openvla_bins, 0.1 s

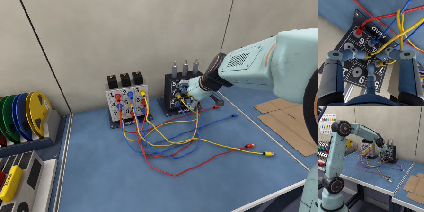R 128 -42 674, -21 23 95, -91 30 -27, 29, tips 0 -21 133, 19 11 133, -21 12 133. Base. Head -18 38. Camera 488, 0 -79 -62

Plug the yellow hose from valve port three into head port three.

134 131 118 122 136 136 60 128 128 128 128 128 128 128 128 128 128 128 128 128 128
